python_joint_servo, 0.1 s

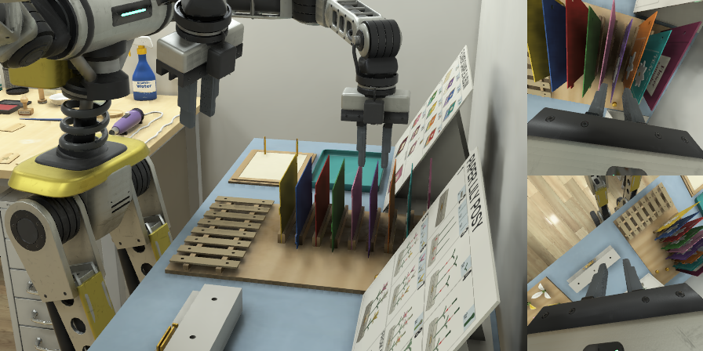R joints 131 57 -123 99 -49 93 -131, 385 -255 322, -24 24 -94, 25 95 18, 28. L joints 89 18 -95 69 -89 85 -26, 532 81 162, 0 0 -100, 98 20 0, 28. Torso joints 459. Base. Camera 853 -1041 585, -40 84 -36, 91 42 -1
right.servo_j([2.285, 0.987, -2.143, 1.729, -0.850, 1.615, -2.280])
right.gripper.move(0.028)
left.servo_j([1.550, 0.309, -1.655, 1.213, -1.558, 1.480, -0.462])
left.gripper.move(0.028)
torso.move(0.459)
base.move(0.000, 0.000, 0.000)

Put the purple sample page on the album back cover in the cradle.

right.servo_j([2.204, 0.972, -2.148, 1.692, -0.740, 1.563, -2.230])
left.servo_j([1.534, 0.306, -1.661, 1.204, -1.569, 1.463, -0.467])
